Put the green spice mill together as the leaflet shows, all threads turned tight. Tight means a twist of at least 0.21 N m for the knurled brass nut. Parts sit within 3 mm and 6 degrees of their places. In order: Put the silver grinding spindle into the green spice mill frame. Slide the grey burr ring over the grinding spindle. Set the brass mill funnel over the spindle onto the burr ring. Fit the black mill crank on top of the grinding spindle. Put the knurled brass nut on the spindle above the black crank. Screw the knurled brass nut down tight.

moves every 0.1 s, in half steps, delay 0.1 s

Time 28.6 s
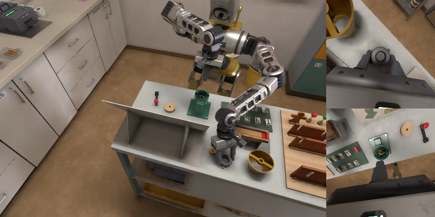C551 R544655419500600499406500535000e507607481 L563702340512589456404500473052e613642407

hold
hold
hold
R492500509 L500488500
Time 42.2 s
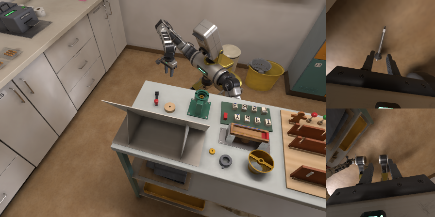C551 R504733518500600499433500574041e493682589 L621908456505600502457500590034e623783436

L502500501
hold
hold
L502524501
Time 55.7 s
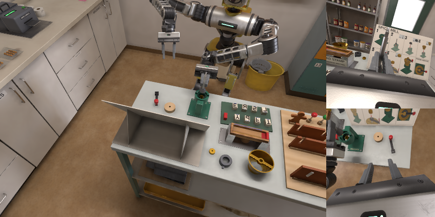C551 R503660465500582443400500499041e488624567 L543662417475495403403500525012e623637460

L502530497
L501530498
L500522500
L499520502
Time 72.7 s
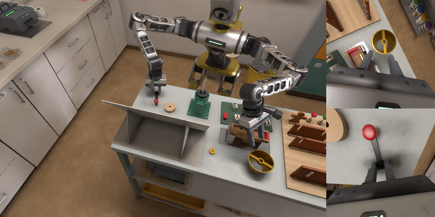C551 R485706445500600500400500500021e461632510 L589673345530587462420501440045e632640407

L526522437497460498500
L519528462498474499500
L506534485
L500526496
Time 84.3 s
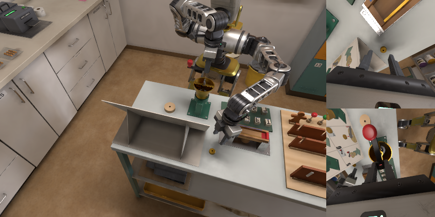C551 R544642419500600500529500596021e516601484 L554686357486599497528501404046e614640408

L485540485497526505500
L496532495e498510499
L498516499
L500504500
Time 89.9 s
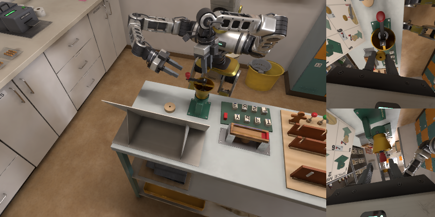C551 R515651428586537465538500592045e457636519 L543639419515598488563500578027e605601432

L502518501
hold
hold
hold
hold
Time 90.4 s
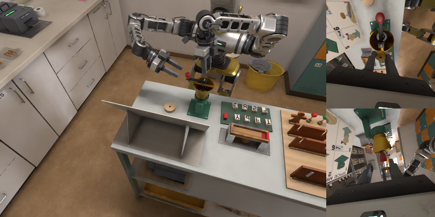C551 R515651428586537465538500592045e457636519 L544642419515598488560500580027e606601432

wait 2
R519506499502504501500
R539512496503510502490
R542512494503512502500
R533510494502510501500
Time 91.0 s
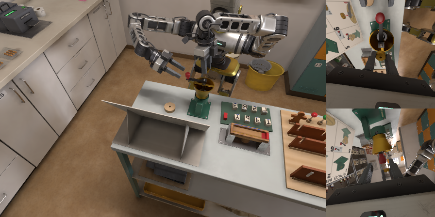C551 R518653428585538463540499592045e457636519 L544642419515598488560500580027e606601432

R525510491
R521510491
R512506495
L500500500
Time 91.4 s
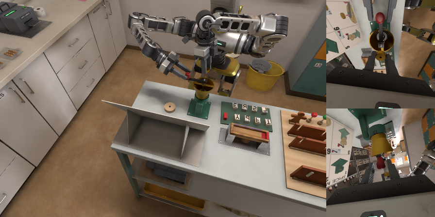C551 R526655426583539459545498589035e458635517 L544642419515598488560500580027e606601432

L500500500
R500500500500500500464
hold
hold
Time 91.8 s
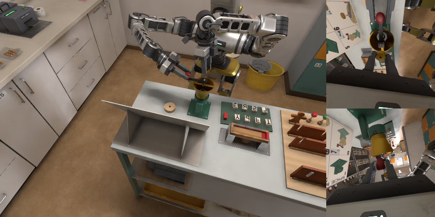C551 R526655426583539459545498589023e458635517 L544642419515598488560500580027e606601432

hold
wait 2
R501498498501496503500e505488496
R500496496502492505500
R501496494502490505500
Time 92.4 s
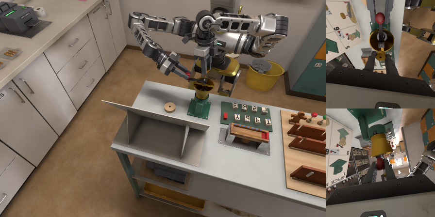C551 R526655426583540461543498590022e458634516 L544642419515598488560500580027e606601432

R501496494502492505500
R501496494502492505500
R501494494501492507500
R501494494501490507500
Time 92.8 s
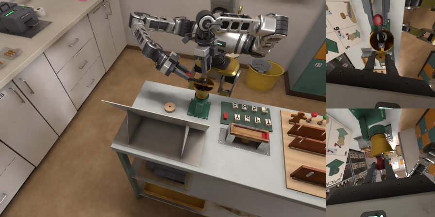C551 R526654424583545467537499593022e460632512 L544642419515598488560500580027e606601432

R501494494500490504500
R501496494500492504500
R501498494502492505500
R502498497
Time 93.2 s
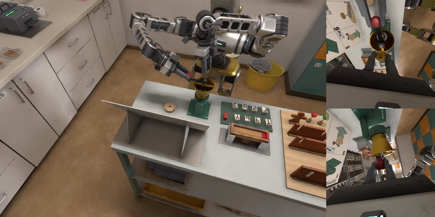C551 R526653423583549473531500595022e462630508 L544642419515598488560500580027e606601432

hold
hold
hold
hold
L503522499
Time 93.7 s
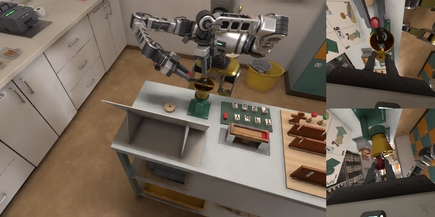C551 R527653423583549474530500596022e463630507 L544642419515598488560500580027e606601432

L505546498
L505550496
L501540498
L500528500
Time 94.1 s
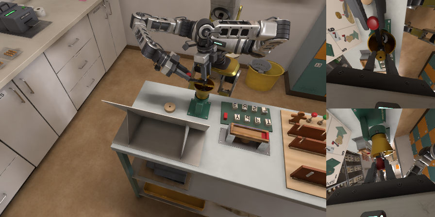C551 R527653423583549474530500596022e463630507 L544651418515598488560500580027e607603429

L500520500
hold
hold
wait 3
L500502500501518498500
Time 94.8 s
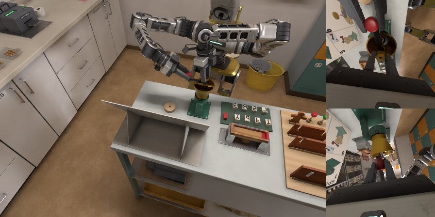C551 R527653423583549474530500596022e463630507 L544654419515598488560500580027e608604428

L500502500501538498500
L500502500500554500500e515502494
L500502500500568500500
L502502501500584500500
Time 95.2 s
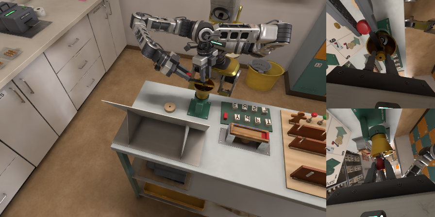C551 R527653423583549474529500596022e463630507 L544654419512598485578500562027e609605427

L502502501500594500500e531516478
L502502501503598499500
L500502500501598498500
L502502501501598498500e529526477
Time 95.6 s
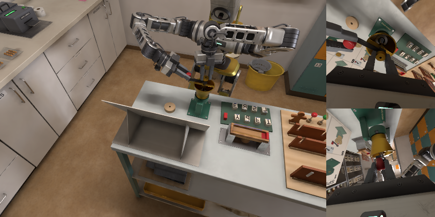C551 R527653423583549475529500596022e463630506 L544654419499598480600501499027e616608422

L502502501501598498500
L502502501501600498500
L502502501502600497500e518532480
L503502499501598498500
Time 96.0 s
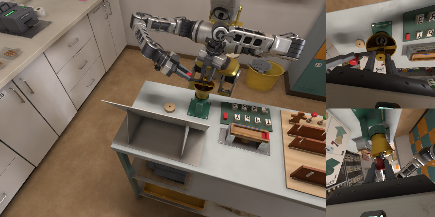C551 R527653423583549475529500596022e463630507 L544654419485598486572501431027e622615417

L503502499499598497500
L503502499499598497500e500530484
L503502499501598498500
L503502499501598498500
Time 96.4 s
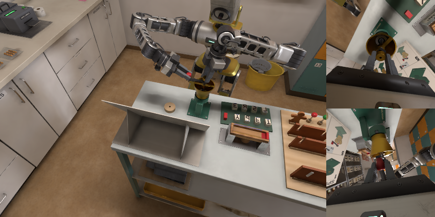C551 R527653423583549475529500596022e463630507 L544654419480598499506500400027e624622413

L503502499499598497500e480522491
L503502499499600497500
L503502499499600497500
L503504499501598498500e473498503
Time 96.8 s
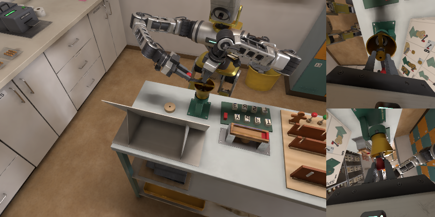C551 R527653423583549474530500596022e463630507 L544654419484598512436500423027e619627411

L503504499501598498500e477476512
L503504499501600498500e472470517
L503504499499600497500e473468519
L503502499499598497500e469466522
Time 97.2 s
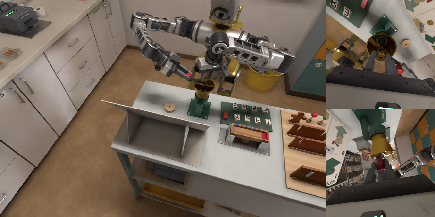C551 R527653423583549474530500595022e463630507 L544654419497598520401499487027e614625413

L503502499499598497500e471468523
L503502499499598497500e475468525
L503502499499596497500e476480519
L501502498499580497500
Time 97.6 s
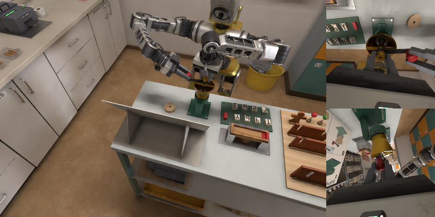C551 R527653423583549474530500595022e463630507 L544654419510598516419499558027e608618417

L501502498501560498510
L501502498501534498500
hold
L500500500
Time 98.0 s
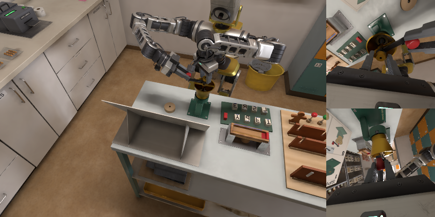C551 R527653423583549474530500596022e463630507 L544654419517598510453499588037e605618418

L502500501497492501500e505492503
L502500501495452504500
L500498500493408508500e534484501
L500500500492390507500
